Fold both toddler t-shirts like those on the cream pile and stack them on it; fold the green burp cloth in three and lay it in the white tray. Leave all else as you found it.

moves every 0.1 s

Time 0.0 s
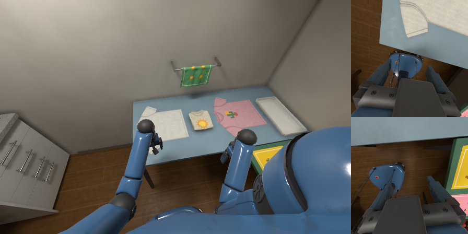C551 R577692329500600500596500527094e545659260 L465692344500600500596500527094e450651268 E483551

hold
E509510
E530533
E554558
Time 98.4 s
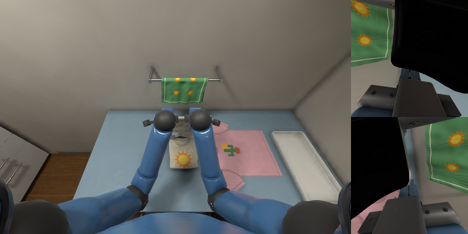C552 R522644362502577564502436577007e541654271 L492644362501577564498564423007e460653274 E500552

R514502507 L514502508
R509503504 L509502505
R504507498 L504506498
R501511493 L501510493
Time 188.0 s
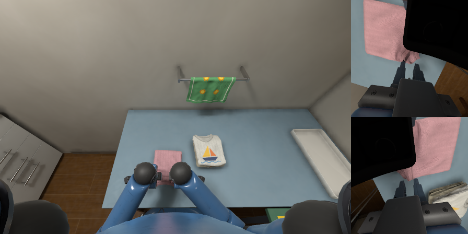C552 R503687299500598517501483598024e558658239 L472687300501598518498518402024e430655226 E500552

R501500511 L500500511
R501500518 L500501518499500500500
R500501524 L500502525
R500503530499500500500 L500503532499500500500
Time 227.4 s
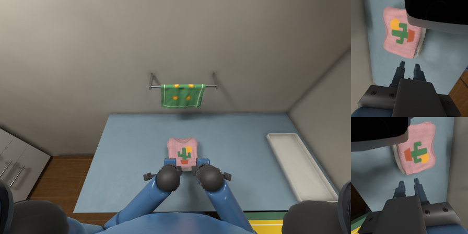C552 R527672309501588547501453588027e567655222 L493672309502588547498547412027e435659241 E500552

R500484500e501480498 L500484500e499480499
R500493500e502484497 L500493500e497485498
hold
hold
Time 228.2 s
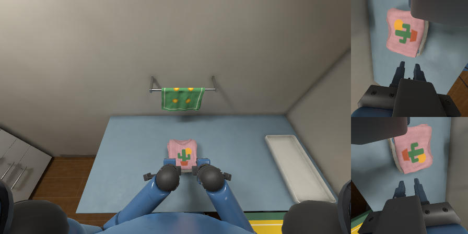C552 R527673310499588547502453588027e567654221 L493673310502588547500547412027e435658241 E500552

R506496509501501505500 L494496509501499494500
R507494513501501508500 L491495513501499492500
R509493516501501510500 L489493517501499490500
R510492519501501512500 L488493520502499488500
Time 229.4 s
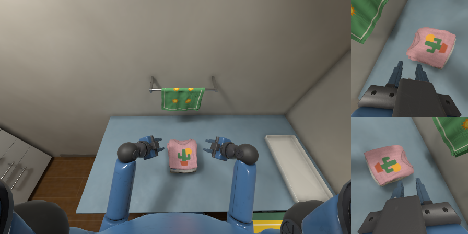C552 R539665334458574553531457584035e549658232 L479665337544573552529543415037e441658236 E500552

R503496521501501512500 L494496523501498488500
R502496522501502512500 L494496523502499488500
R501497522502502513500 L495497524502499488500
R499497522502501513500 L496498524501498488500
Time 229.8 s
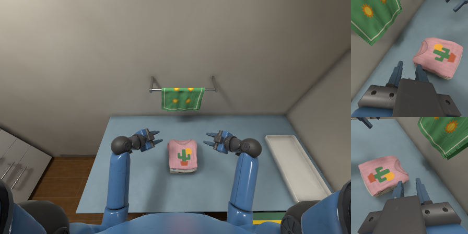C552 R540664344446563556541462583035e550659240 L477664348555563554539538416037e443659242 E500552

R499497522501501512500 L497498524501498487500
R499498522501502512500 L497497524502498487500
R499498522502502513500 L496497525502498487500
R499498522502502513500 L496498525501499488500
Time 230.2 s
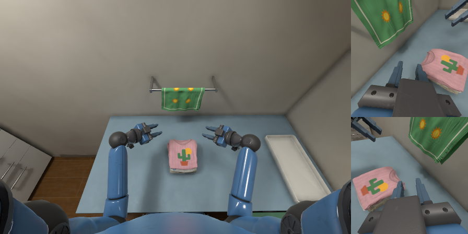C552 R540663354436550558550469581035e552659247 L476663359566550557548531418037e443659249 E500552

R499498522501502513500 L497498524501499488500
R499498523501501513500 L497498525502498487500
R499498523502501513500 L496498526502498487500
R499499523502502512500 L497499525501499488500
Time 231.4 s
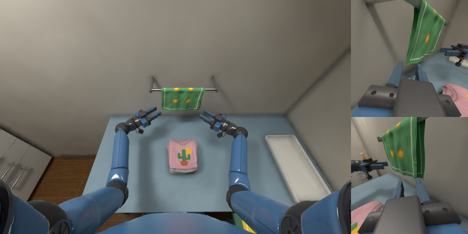C552 R539663385424504565565497576035e560655270 L473663393578505562562503422037e439654276 E500552

R500501512501501506500 L499501514501499493500
R500499507501500504500 L500500508501499496500
R500499503500501502500 L500500503
hold
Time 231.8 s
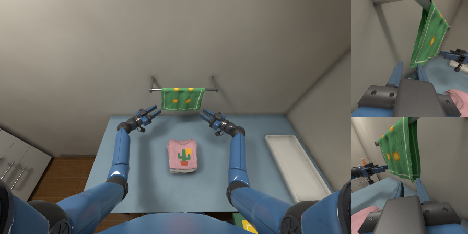C552 R539663388424500566566500576035e560654274 L473663396577500563563500423037e439652280 E500552

R500500499500500500500
hold
hold
R498500502 L502500501
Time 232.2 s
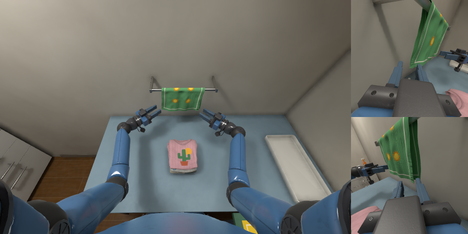C552 R539663388424500565565500576035e560654274 L474663396577501563563500423037e439652280 E500552

R496500504 L504499501
R494500507 L507499501500500499500
R492500509 L509500501
R489500510 L512500501
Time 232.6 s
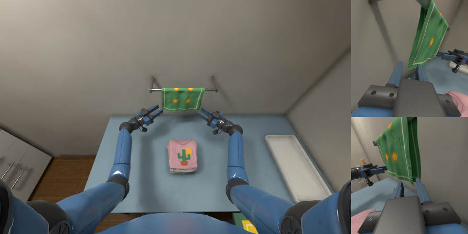C552 R536663391424500565565500576035e560653276 L477663397577500563563499423037e440652281 E500552

R487500511 L515500500
R489500509 L514500500
R491500506 L512500499
R493500504 L508499499
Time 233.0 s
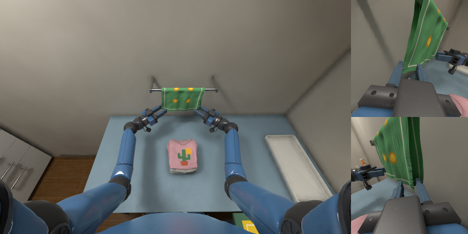C552 R531664395424500565565500576035e559652279 L483663397577500563563499423037e442653280 E500552

R496499503 L505499499
R498499501
R499500500 L501500500
hold
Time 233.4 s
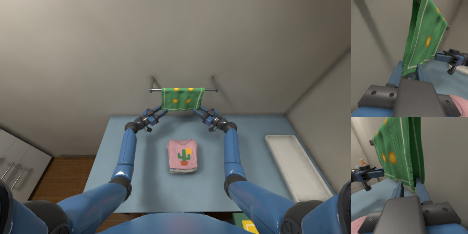C552 R531664396424500565565500576035e559652280 L484663397577500563563499423037e442653280 E500552

hold
hold
hold
hold
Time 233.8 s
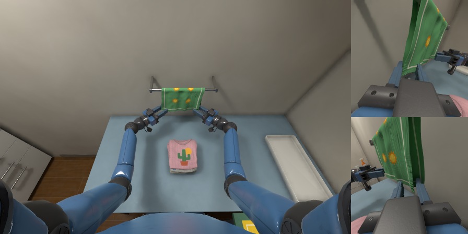C552 R531664396424500565565500576035e559652280 L484663397577500563563499423037e442653280 E500552

hold
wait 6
R499499500500500500465 L501500500500500500463
R499499501 L502500501
R499500501
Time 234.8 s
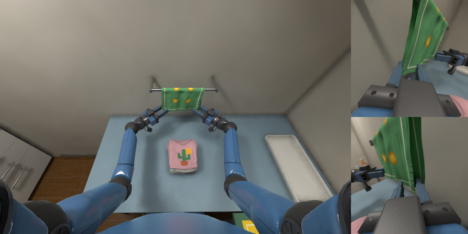C552 R530663396424500565565500576035e559652280 L484663397577500563563499423037e442653281 E500552

R499500501 L501499501
hold
hold
L500500500
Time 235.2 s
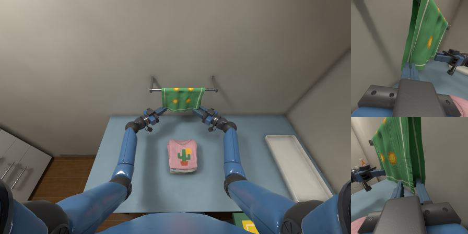C552 R530664396424500565565500576033e559651281 L484663397577500563563499423002e442652281 E500552

hold
hold
hold
hold
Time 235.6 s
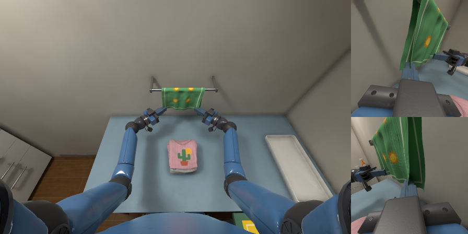C552 R530663396424500565565500576002e559651281 L485663397577500563563499423002e442652281 E500552

hold
hold
hold
hold
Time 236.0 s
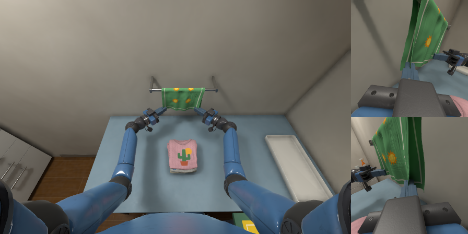C552 R530663396424500565565500576002e559651281 L484663397577500563563499423002e442652281 E500552

hold
hold
hold
hold
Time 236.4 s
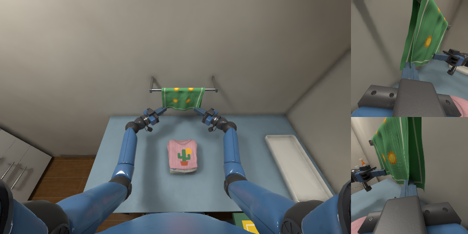C552 R530664396424500565565500576002e559651281 L484663397577500563563499423002e442652281 E500552

hold
hold
R500498496498499500500 L500498495498501500500
R501496491496499500500 L500497490496501500500
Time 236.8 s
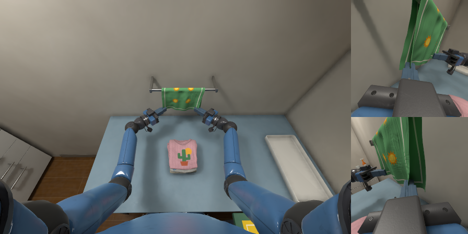C552 R530663395424502565565502576002e559652280 L484663396578501563563498422002e442653280 E500552

R502494484493499500500 L500494484493501500500
R502491478489499500500 L500491478490501500500
R503486474486499500500 L500487473487502500500
R503483471485498501500 L501484471484502500500
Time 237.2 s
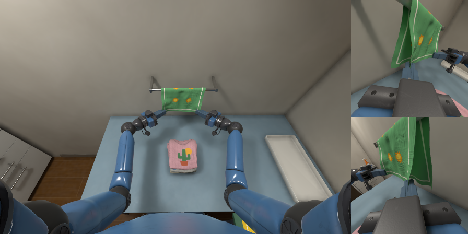C552 R531658385423513563564515575002e558655272 L484658386579512560561485423002e442655272 E500552

R503482471484497501500 L501482471484503499500
R502480473485497501500 L501480472485503498500
R502477475486496502500 L502477474486503498500
R502475475486496502500 L502475476486504498500
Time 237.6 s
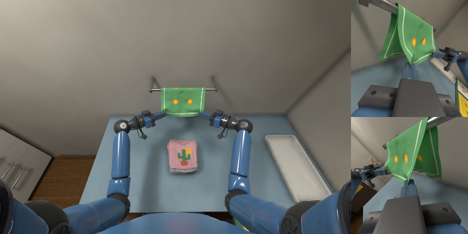C552 R532649373420524555560534573002e558656267 L485649374581524553558467426002e442657266 E500552

R502472477486496502500 L503473477486505498500
R501471479487496502500 L503471479487504498500
R501470483488496503500 L502469483488504498500
R501469486489496503500 L502469486489504497500
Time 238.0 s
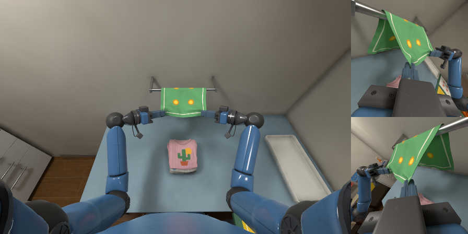C552 R533636365416531545555549567002e559655270 L485636365585531543553451431002e442656269 E500552

R501467489490496503500 L502468488490504497500
R501467490491496503500 L501467490491504497500
R500470492493496503500 L501469493493503497500
R500475494494497502500 L501474495494503498500
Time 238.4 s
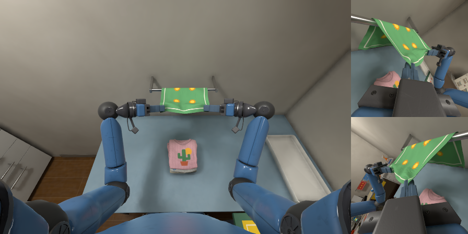C552 R533623360413533537549560563002e563652278 L486623361588533535548441435002e440654278 E500552

R500481497496498501500 L500481496496502498500
R500487498498499501500 L500488498497501499500
R500494499 L500494499
R500498500499500501500
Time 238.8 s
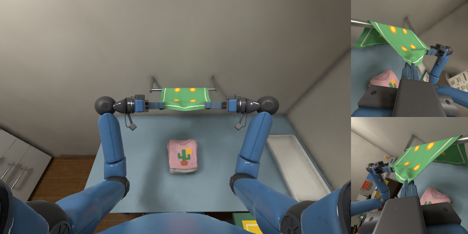C552 R533618360412533535548562562002e564650282 L486618360589534532546438437002e440652282 E500552

hold
hold
hold
hold
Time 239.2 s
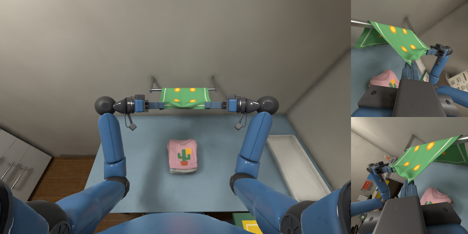C552 R533618360412533534548563562002e564650282 L486618360589533532546438437002e440652282 E500552

hold
hold
hold
hold
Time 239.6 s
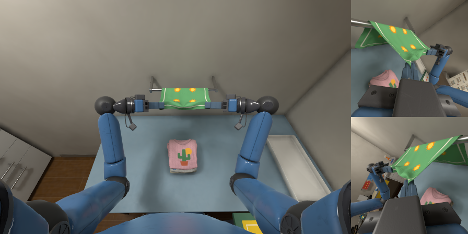C552 R533618360412533534548563562002e564650282 L486618360589533532546438437002e440652282 E500552

hold
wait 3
R500496499 L500496499500500499500
R500492498 L500492499500501499500
R501488498500499501500 L499488498500501499500
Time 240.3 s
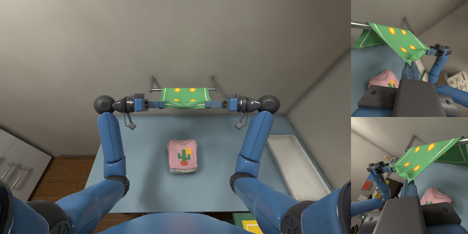C552 R533616359412533534547563562002e565650283 L486616360589533531545437436002e440651283 E500552

R501484497500498502500 L499484497500501499500
R501479495500498502500 L499479495500502498500
R502476493500498502500 L499476494500502498500
R502475493500498502500 L499475493500502498500
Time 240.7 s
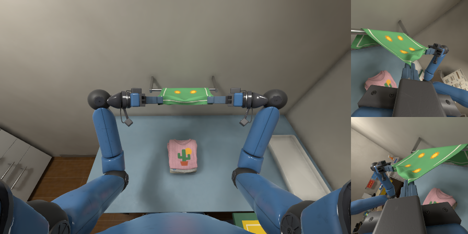C552 R534606357410530532544564563002e567647287 L485606358591530529542436435002e439649288 E500552

R501475492500498502500 L499475492500502497500
R500476491501498502500 L499476492501502498500
R500476491502498501500 L500476491502501498500
R500476490502499501500 L500476490502501498500
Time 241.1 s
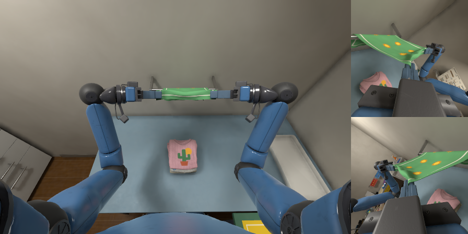C552 R534596353409528530541563566002e570644292 L485596354592527528539436433002e437646293 E500552

R500477488503499501500 L500477489503501499500
R500477487504499501500 L500478487503502499500
R500478487503499501500 L501478486503502499500
R500481488502499501500 L500480487503501499500
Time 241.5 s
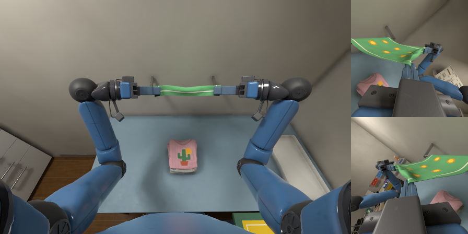C552 R534586348408526530540561569002e572641295 L485586349593525527537439430002e436643297 E500552

R499485489502499501500 L500484489
R500489492502499501500 L500489492502500499500
R500492495 L500493495
hold
